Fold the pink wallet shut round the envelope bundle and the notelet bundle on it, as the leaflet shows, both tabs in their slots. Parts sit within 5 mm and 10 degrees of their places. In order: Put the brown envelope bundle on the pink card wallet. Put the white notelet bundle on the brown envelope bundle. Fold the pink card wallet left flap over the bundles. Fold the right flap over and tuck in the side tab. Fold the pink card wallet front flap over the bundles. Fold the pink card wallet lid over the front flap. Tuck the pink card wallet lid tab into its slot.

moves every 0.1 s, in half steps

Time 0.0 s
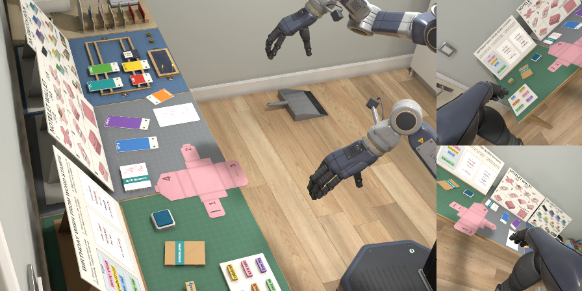C541 R563725623500600500401500483096t515488623i521606624m504606625r487607622l472604602e629722675 L579733495500600500599500517096t515512623i521394624m504394625r487393622l472396602e653727456

R503498500 L503498500
B502499500
B509497500
B518495500
B527492499
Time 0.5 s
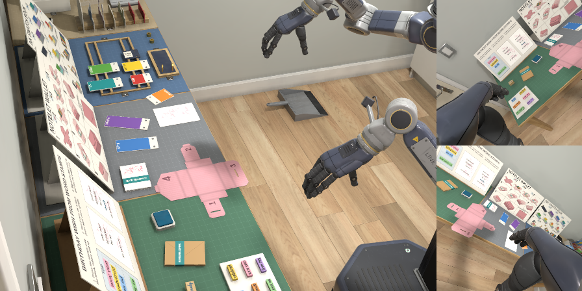C541 R559725624500600500401500483096t515488623i521606624m504606625r487607622l472604602e625722675 L574733496500600500599500517096t515512623i521394624m504394625r487393622l472396602e649727457

B534490499
B540488499
B545487499
R504498501 L504498501 B549485499
B552485500
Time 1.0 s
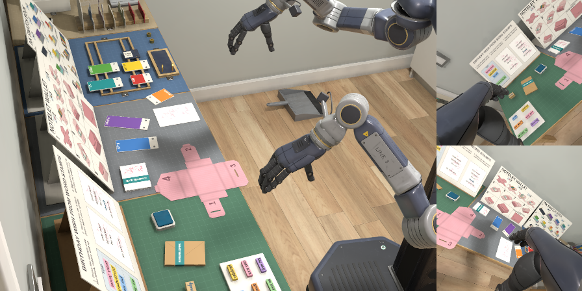C541 R535725627500600500401500483096t515488623i521606624m504606625r487607622l472604602e601722678 L551733499500600500599500517096t515512623i521394624m504394625r487393622l472396602e624727460

B553485500
B552485499
B549485499
B545486499
B541488499
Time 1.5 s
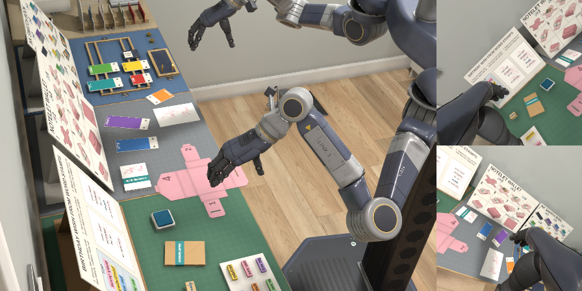C541 R504725631500600500401500483096t515488623i521606624m504606625r487607622l472604602e572722682 L519734503500600500599500516096t515512623i521394624m504394625r487393622l472396602e595727463

B535490499
B527492500
B519494500
B510497500
hold
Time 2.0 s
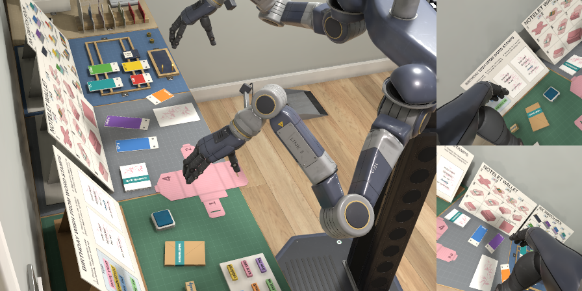C541 R492725633500600500401500484096t515488623i521606624m504606625r487607622l472604602e559722684 L507734505500600500599500516096t515512623i521394624m504394625r487393622l472396602e581727465

hold
hold
hold
hold
hold
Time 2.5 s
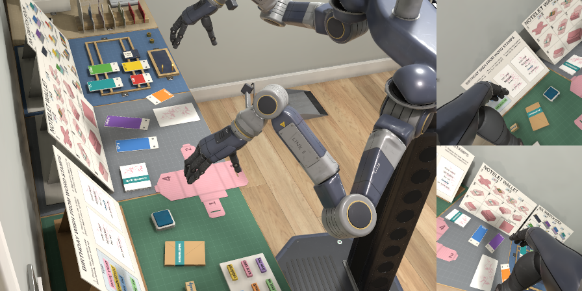C541 R492725632500600500401500484096t515488623i521606624m504606625r487607622l472604602e559722683 L507733504500600500599500516096t515512623i521394624m504394625r487393622l472396602e581727465

hold
hold
hold
hold
R501504498 L500504500
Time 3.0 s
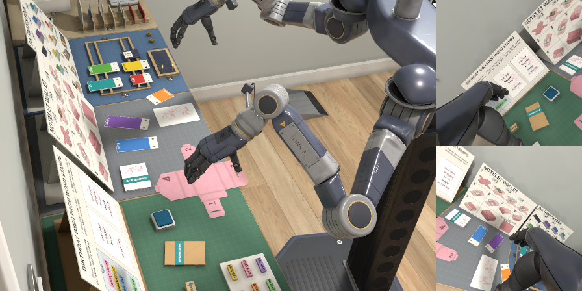C541 R493725633500600500401500484096t515488623i521606624m504606625r487607622l472604602e559722684 L507733504500600500599500516096t515512623i521394624m504394625r487393622l472396602e581727465

R501516498e498516499 L502516501e499516502
R503530500e498532499 L503530500e499532502
R503542500e500542500 L503542500e502542501
R502544501e501544498 L503546500e502544501
R503542500e501544498 L503544500e502542501
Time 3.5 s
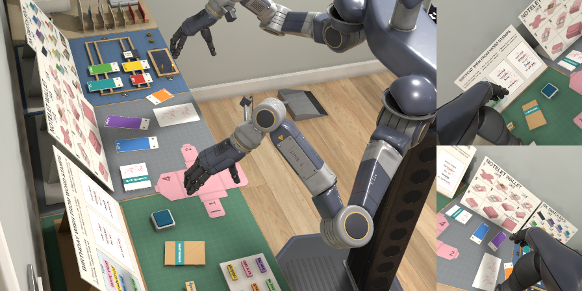C541 R493734633500600500401500484096t515488623i521606624m504606625r487607622l472604602e559731683 L507743505500600500599500516096t515512623i521394624m504394625r487393622l472396602e581736465

R503536500e498538499 L503536500e500536500
R503524500e494528501 L503524500e493528499
Le493514499
hold
hold
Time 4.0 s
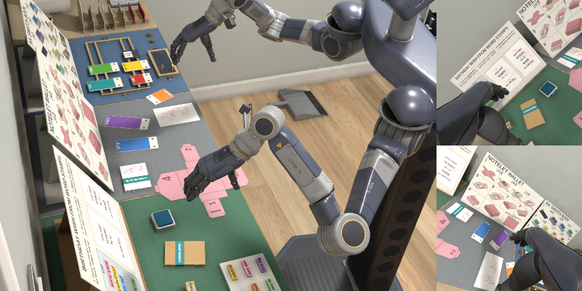C541 R493740632500600500401500484096t515488623i521606624m504606625r487607622l472604602e559737684 L507748505500600500599500516096t515512623i521394624m504394625r487393622l472396602e581742465

R503502500
hold
L500502500500504500500t500496501i500505501m500505500r500505500l500503502
L497510497500512500500
L494520495500522500500t500496501i500504501m500505500r500505500l500503502
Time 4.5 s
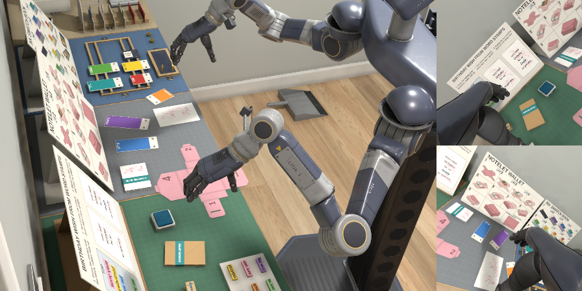C541 R493740632500600500401500484096t515488623i521606624m504606625r487607622l472604602e559737684 L507750504500600500600500510094t515508624i521399625m504398625r488398622l472398604e582743465

R503498500 L491526495500530500500t500494501i500502500m500500501
L491528495502534501500t500498500i500501500m500501500
L491530495502536501500
L489530494499536502500t500502500i500499500
L489528494499534502500
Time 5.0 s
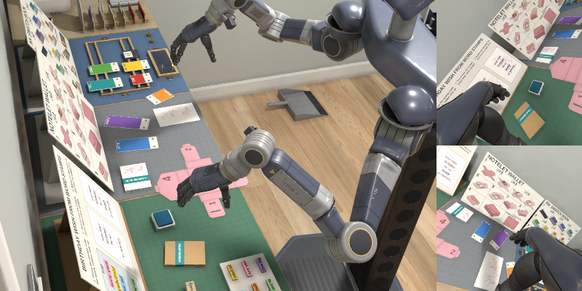C541 R493740632500600500401500484096t515488623i521606624m504606625r487607622l472604602e559737684 L504758503500600500598500480091t515506624i521400625m504400625r488399622l472399604e586748465

L490530497502534501500
L491530498502536501500e504506501
L491528495500536500500
L491528495500534500500
L491530495500534500500
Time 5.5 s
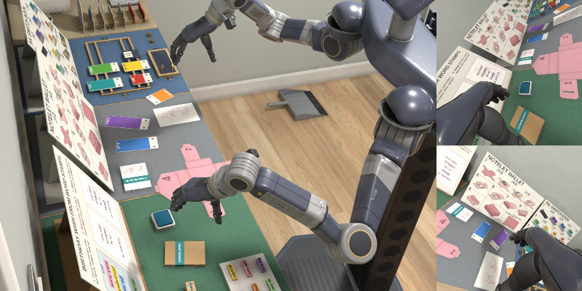C541 R493740632500600500401500484096t515488623i521606624m504606625r487607622l472604602e559737684 L500767502500600500584500445092t515507625i521400625m504400625r488399622l472399604e587750466

L491530495499536502500
L491530495502536501500
L490530497502534501500
L490530497500534500500
L491530495500536500500
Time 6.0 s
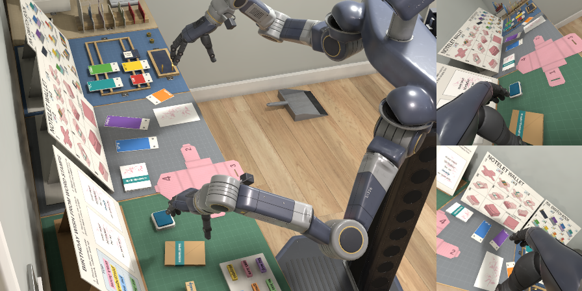C541 R493740632500600500401500484096t515488623i521606624m504606625r487607622l472604602e559737684 L497775500500600500563500423092t515507625i521400625m504400625r488399622l472399604e582750469

L491528495499536502500
L493528496499534502500
L493528496502534501500
L491530495500536500500
L491532495499536502500e461474519
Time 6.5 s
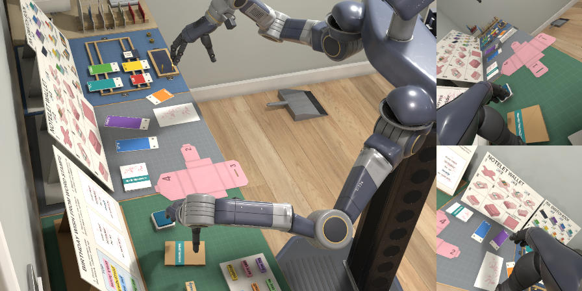C541 R493740632500600500401500484096t515488623i521606624m504606625r487607622l472604602e559737684 L494784499500600501530501405092t515507625i521400625m504400625r488399622l472399604e574747473

L493530496499534502500
L495528496500532500500
L497524497500528500500
L498516499500520500500
L500506500500510500500
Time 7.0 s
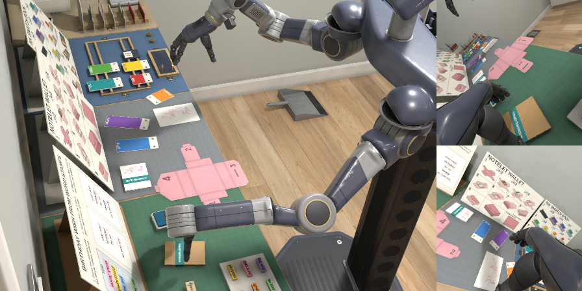C541 R493740633500600500401500484096t515488623i521606624m504606625r487607622l472604602e559737684 L492791498500600501505501400092t515507625i521400625m504400625r488399622l472399604e565741479

hold
hold
hold
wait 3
L506498499
hold
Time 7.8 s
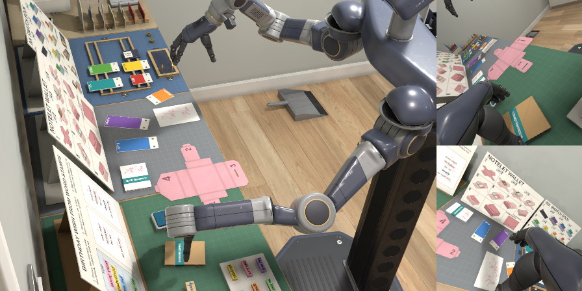C541 R493740633500600500401500484096t515488623i521606624m504606625r487607622l472604602e559737684 L492791498500600501505501400092t515507625i521400625m504400625r488399622l472399604e565741480

L503500500
hold
L502502501
L503516500499500502500
L501530498
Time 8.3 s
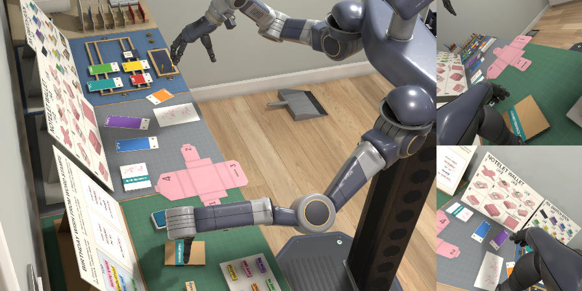C541 R493740633500600500401500484096t515488623i521606624m504606625r487607622l472604602e559737684 L492794498500600500505500400092t515507625i521400625m504400625r488399622l472399604e565742480

L501540498
L502544501
L500538500
L503526500
L503512500
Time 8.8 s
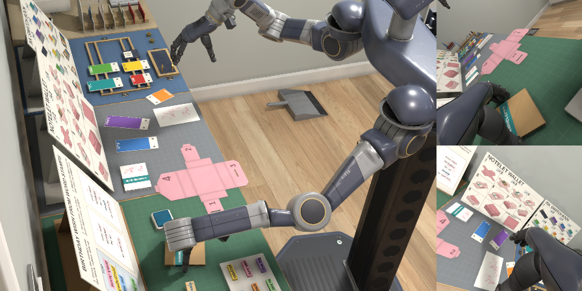C541 R493740633500600500401500484096t515488623i521606624m504606625r487607622l472604602e559737684 L491802498499600501505501400092t515507625i521400625m504400625r488399622l472399604e564744483

hold
hold
R485516477t500501501i500499501m500498500r500498500l500499501 L503504500i500502500m500503501r500502500l500501500
R472532453500498500500t500505501i500495501m500495500r500495500l500497502 L504502498t500491500i500510500m500511501r500510500l501508504
R463542438500496500500i500495501m500495500r500495500 L504502498t500489500i500512500m500513501r500512500
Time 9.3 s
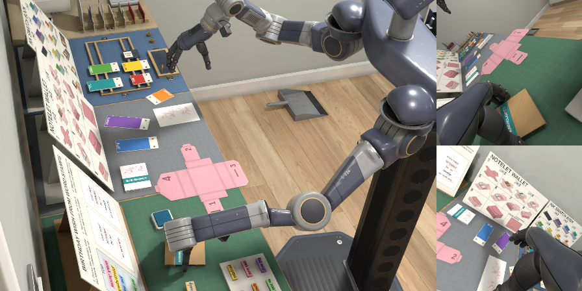C541 R490744628500600500401500483096t515490624i521603625m504604625r488604622l472603603e556738681 L491802498499600501504501400087t515505625i521404626m504401625r488403622l472402605e563744483

R458546431t500506501m500499500l500497502 Lt500490500i500511500r500511500
R458550429502496501500t500501500m500498500 Li500499500m500505500r500505500l500506502
R458554429r500499500 Lt500503500m500505500r499500500
R458554429499498502500t500499500e469512456 Lr500499500
R458554429499496502500e469506456 Lt500495500i500502500m500501500r500501500l500502500
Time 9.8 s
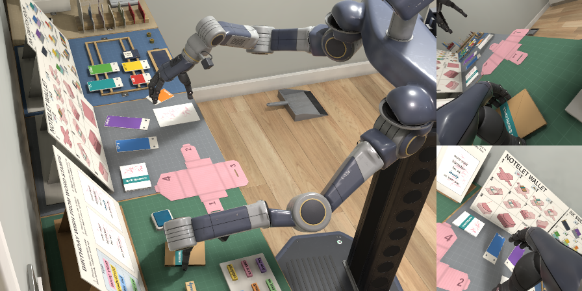C541 R477758608501600500402501480092t515493624i521600625m504600625r488601622l472600605e547742669 L491802499499600501504501400078t515502624i521408626m504410625r487411622l472411609e564744483

R458554431 Lt500489501i500505500m500502500l500501500
R458554431499498502500 L504500498t500488501i500505500
R457554430499496502500 L504494498m500503500
R457554430 L504484501t500491500r500502500
R458554431500498503500 L503456505500496500500i500505500
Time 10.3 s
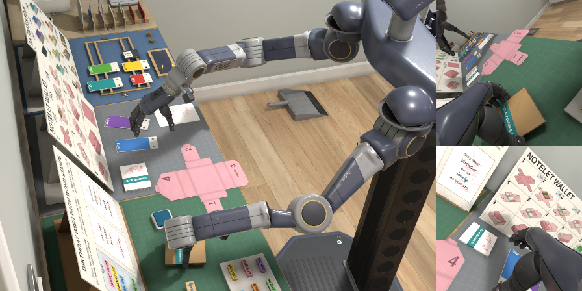C541 R464776587501600500403501476092t515494624i521600625m504600625r488601622l472600605e539744653 L491800498500600500505500400074t516499625i521409625m504409625r487412622l472412609e564744482

R460554433500496503500 L505436512500492500500e512488476
R460556433 L508440528500480500500
R460556435499498502500 L511456543498468499500
R467548446499498502500 L513474553500464500500
R477536462499498502500 L513488553500464500500
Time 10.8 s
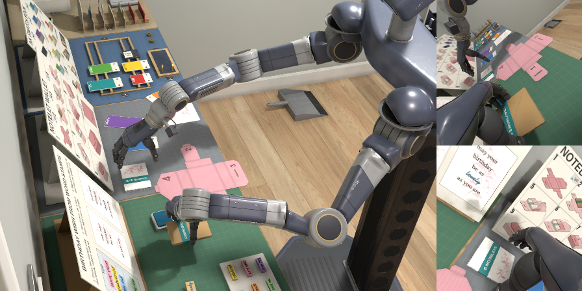C541 R454790570501600501404501474092t515494624i521600625m504600625r488601622l472600605e534744634 L493788507499600499526500404074t515499624i521410625m504409625r487412622l472412609e572748476

R487520481e495492472 L513494553500462500500
L512496554502462501500
L512498554502464501500
L512500554501464498500
L512500551501462498500
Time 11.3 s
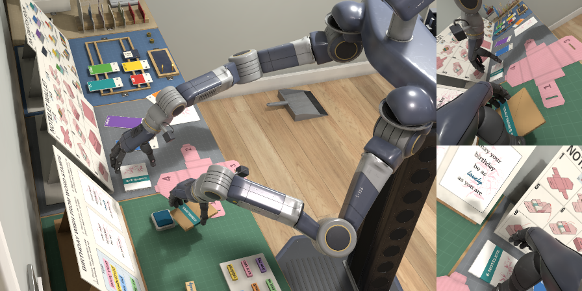C541 R452792568500600500404500473092t515494624i521600625m504600625r488601622l472600605e533744631 L496788523500600500562500421074t515499624i521410625m504409625r487412622l472412609e580757476

L512498551500462500500
L511498553500464500500e502512510
L512500554500464500500
L513500553500462500500
L513498553500462500500
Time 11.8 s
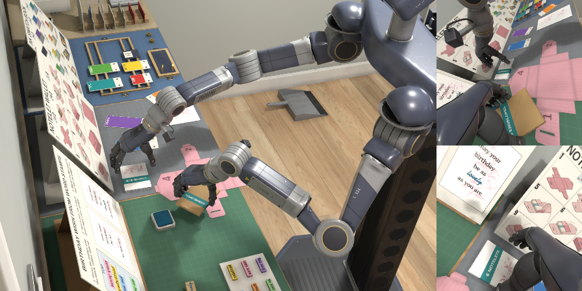C541 R452792568500600500404500473092t515494624i521600625m504600625r488601622l472600605e533744631 L499788536500600500584500445074t515499624i521410625m504409625r487412622l472412609e581762480

L511498553500464500500
L511500553500462500500
L512500551500462500500
L513500553500464500500
L512500551500464500500
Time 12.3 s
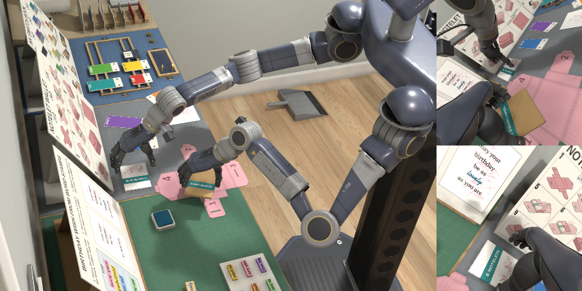C541 R452792568500600500404500473092t515494624i521600625m504600625r488601622l472600605e533744631 L502788552500600500598500481074t515499624i521410625m504409625r487412622l472412609e575765489

L512502551500462500500e466496544
L512506549500462500500
L510510547499464502500
L510516545500464500500
L511522540500464500500
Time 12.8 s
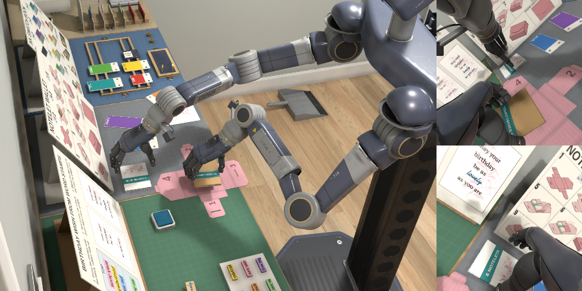C541 R452792568500600500404500473092t515494624i521600625m504600625r488601622l472600605e533744631 L504790564500600500599500514074t515499624i521410625m504409625r487412622l472412609e568765503

L509522533500468500500
L506518524500476500500
L505510512500488500500
hold
hold
hold
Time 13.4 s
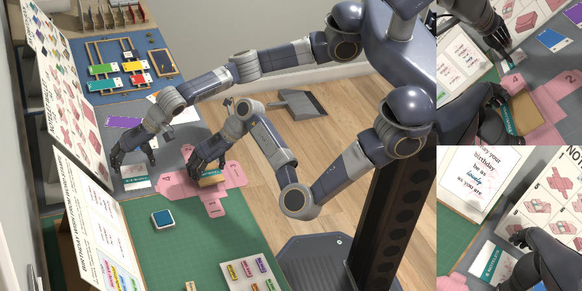C541 R452792568500600500404500473092t515494624i521600625m504600625r488601622l472600605e533744631 L505794569500600500595500532074t515499624i521410625m504409625r487412622l472412609e566765511

hold
hold
R504498501
R506496499
hold
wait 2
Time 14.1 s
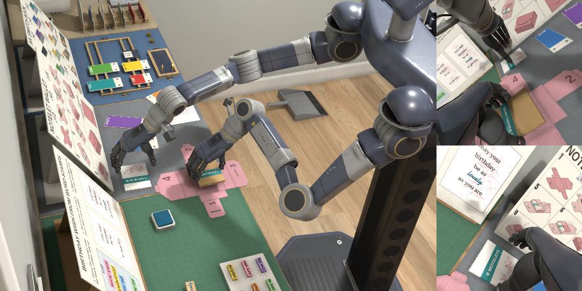C541 R452792568500600500404500473092t515494624i521600625m504600625r488601622l472600605e533744632 L505794570500600500595500531074t515499624i521410625m504409625r487412622l472412609e566765511

R502512501 L500508500
R502526501 L500518500
R503536500 L503522500
R503538500 L503524497e505502497
R503534500 L501520498
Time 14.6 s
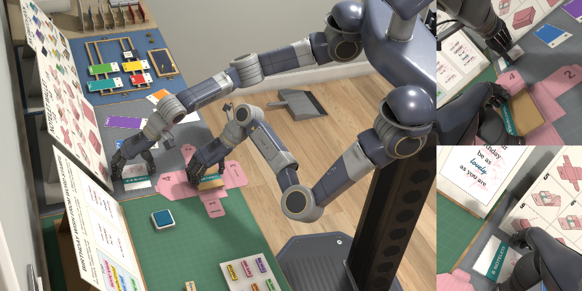C541 R452801568500600500404500473092t515494624i521600625m504600625r488601622l472600605e534746630 L505800569500600500595500531074t515499624i521410625m504409625r487412622l472412609e567766510

R503526500 L503514500
R504512501 L503508500
R504508501
R502508501501498498500
hold
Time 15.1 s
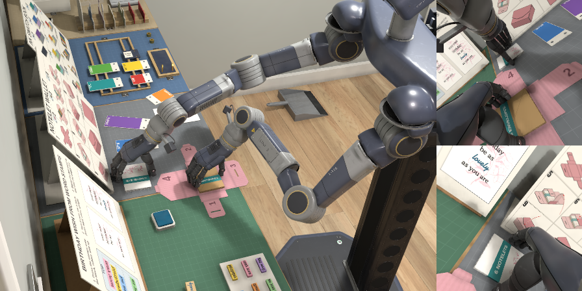C541 R452802568499600500404499473091t515493624i521600625m504599625r488601622l472600605e535748630 L505801570500600500595500531074t515499624i521410625m504409625r487412621l472412609e568767510

R504506501
Rm501501501
Rt499505500i500496500m501495501r500496500l500498501 Lt499494501i500504501
R504504501t500513500i500488500m500487501r500488500l501492504 Lt500498500i500501500m500501500
R504500501i500488500r500488500l501492504 Lt500501500i500499500m500499500r500499500l500499500
Rt500507500i500495500m500493500r500495500 Lt500502500i500498500m500497500r500497500l500498500
Rt500504501i500500501m500503500r500499500l500497501 Lt500503500i500496500m500496500r500496500l501499500
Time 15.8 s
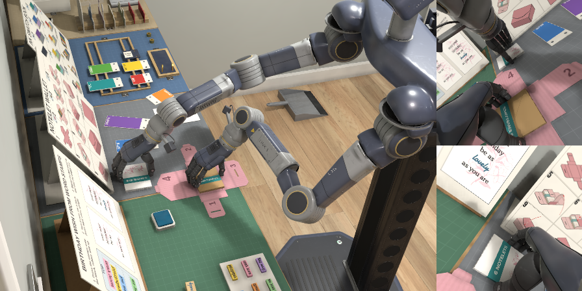C541 R452802568499600500404499472075t515501624i521591625m504591625r488590622l473591609e535748630 L505801569500600500595500531077t515501624i521408625m504408625r487411621l472411609e568767510

Rt500510501i500498501m500502500 Lt500504500i500495500m500495500r500495500l500496499
Rt500509501 Lt500505500i500492500m500492500r500490500l500490496
Rt500509500i500494500m500499500l499501500 L500488500m500494500l499490496
L500474500m500497500
Ri500495500 L502456501
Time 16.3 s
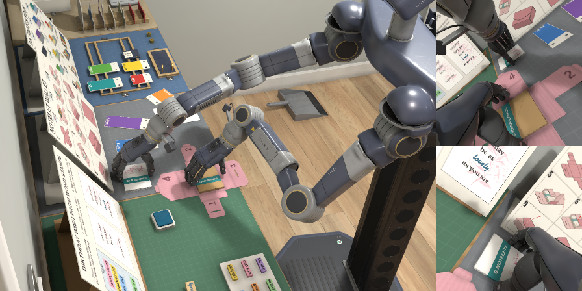C541 R452802568499600500404499472074t515503624i521592626m504593625r488591622l472589609e535748630 L505799569500600500595500531092t515507624i521399625m504400625r487400621l472400605e567766510

L503446497i500501500
R503494503 L507462482500510500500
R504482501 L511484465500520500500e516504456
R508458499 L515494450500526500500e530510439
R521440499 L519494443500530500500
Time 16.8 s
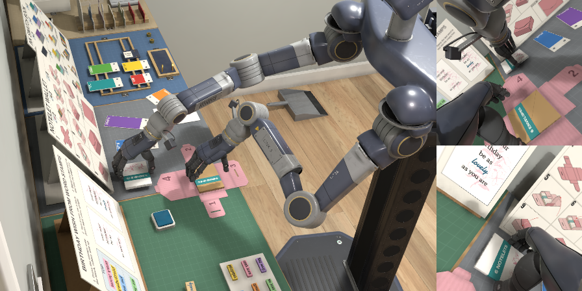C541 R453798568500600500404500472074t515503624i521592626m504593625r488590622l472589609e535746631 L506791563500600500598500519092t515507624i521400625m504400625r487400621l472400605e569766502

R554446501 L520492441500532500500
R584466502500498500500e515516551 L519492440500532500500
R600484502e523526550 L517494442500532500500
R602496502501498498500e528532541 L517494442500532500500
R604502500501496498500e529532534 L519492440500532500500
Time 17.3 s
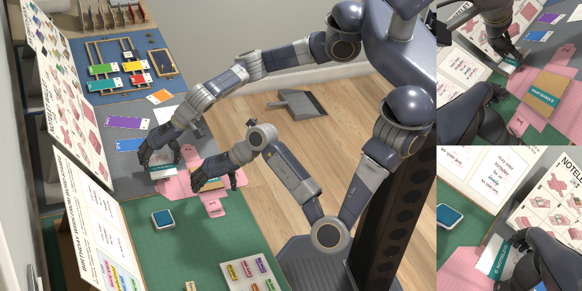C541 R474790569499600500404499471074t515503624i521592626m504593625r488590622l472589609e539752644 L511789546499600500599501488092t515507624i521400625m504400625r487400621l472400605e584769487

R604502500t499507500m501498500r500499500e530530530 L519494440500532500500
R604502500500498497500e531530526 L517494442500532500500
R601506501500496497500e530530520 L516494443500530500500
R585512501e527526515 L514494452500526500500
R565514500501498498500e522522508 L512494463500520500500
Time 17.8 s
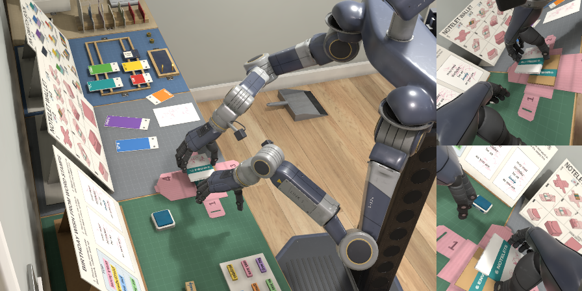C541 R501791569499600500405499469074t514503624i521592626m504593625r488590622l472589609e548760651 L516788530499600500592501460092t515507624i521400625m504400625r487400621l472400605e597768477

R537510499e512512505 L507496480498510499500
hold
R502500501t501507501r500499500
L502500501500500500500
Rt502509500i499493500m499497500
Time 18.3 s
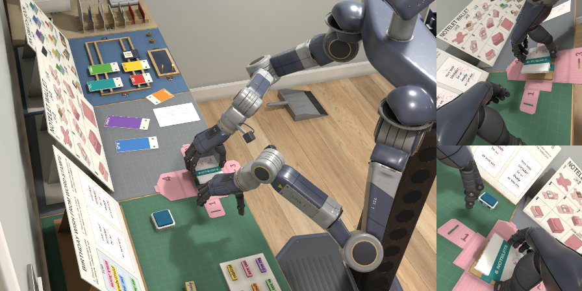C541 R505792569500600500405500468074t514503624i521592626m504593625r488589622l472589609e550762652 L516787528500600500590500456092t515507624i521400625m504400625r487400621l472400605e598768475

hold
R502500501
R502508501
R502516501
R502522501
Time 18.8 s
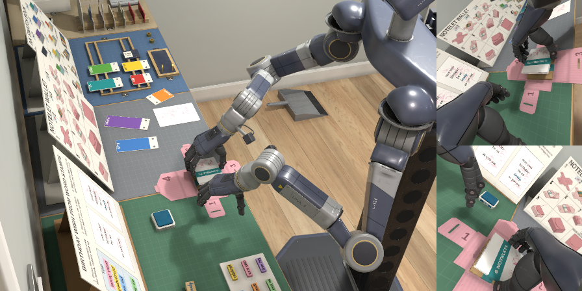C541 R505794569500600500405500468074t516503624i521592625m503592625r488589622l472589609e551763652 L517787528500600500590500455092t515507624i521400625m504400625r487400621l472400605e598768475

R503526500
R503522500t499509500r500499500l500499500
R502516501
hold
R503502500
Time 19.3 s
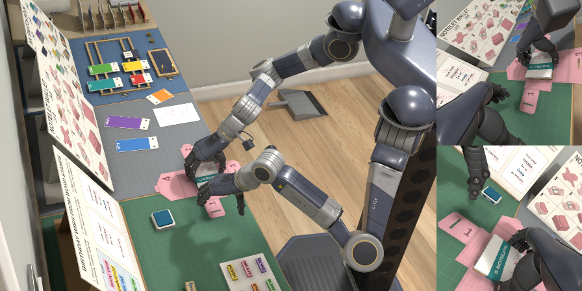C541 R505799569500600500405500468074t515503624i521592625m503592625r488589621l472588609e553765652 L517787528500600500590500455092t515507624i521400625m504400625r487400621l472400605e598768475

hold
hold
Rt500507500i500495500
R502500501t500502500i500498500m500499500
Rt500499500i500501500m500501500r500501500l500501500
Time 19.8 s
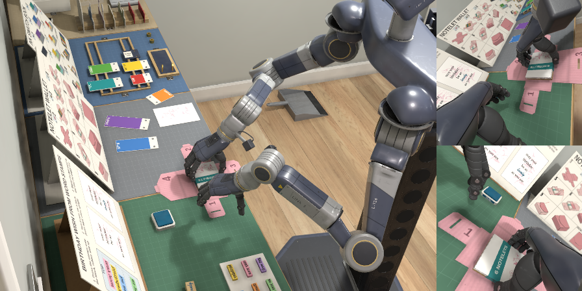C541 R505799569500600500405500468075t515502624i521592625m503592625r488589621l472588609e553765652 L517787528500600500590500455092t515507624i521400625m504400625r487400621l472400605e598768475

Rt500498500i500502500m500503500r500503500
Rt500497500i500504500m500504500r500504500l500503499
Rt500496500i500505500m500505500r500505500l500504499
Rt500492500i500506500m500506500r500509500l500510496
Rt500494500m500504500
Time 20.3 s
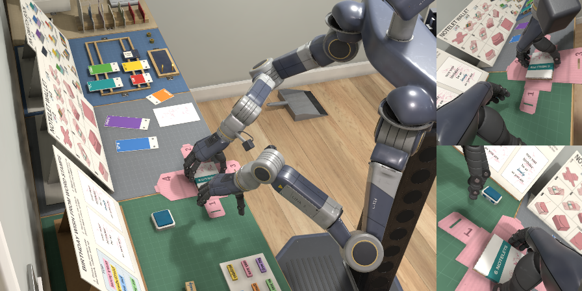C541 R505800569500600500405500468085t515498624i521597625m503597625r487594621l472593608e553765652 L516787528500600500590500455092t515507624i521400625m504400625r487400621l472400605e598768475

Rl500506497
hold
Rt500501500m501500500
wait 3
R502498501
R502488501
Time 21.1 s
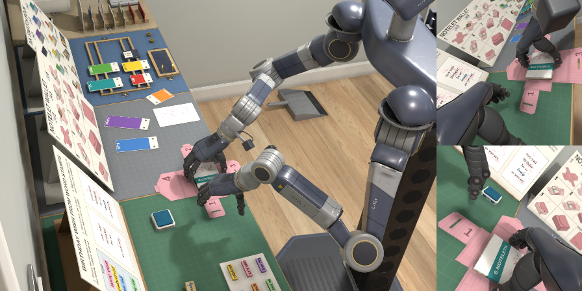C541 R505800569500600500405500468091t515494624i521600625m504600625r487600621l472598606e553765652 L517787528500600500590500455092t515507624i521400625m504400625r487400621l472400605e598768475

R502474501
R503456500
R503446500e476476498
R502464501
hold
